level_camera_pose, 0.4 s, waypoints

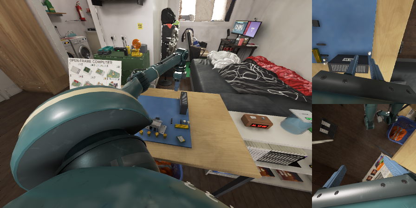R 397 202 -148, 0 100 1, -54 -1 84, 110. L 142 370 613, 0 100 -1, 36 1 93, 33. Base. Head 57 40. Camera 497, 0 64 77, 100 0 0
R599551213500600501446499584110 L535593403500600499536501593033 B500500500 E500500

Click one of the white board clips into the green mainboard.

L541607409500600500536500593026
